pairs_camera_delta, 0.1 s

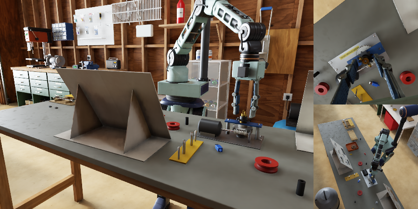R 331 22 809, 1 97 24, 67 17 -72, 50. Base. Camera 322, 0 -97 -24

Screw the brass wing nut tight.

position x=+0 y=+0 z=+0 rotation rx=-0.1 ry=+0.3 rz=+0.1 grip=+5 | base forward=+0 left=+0 turn_left=+0.0
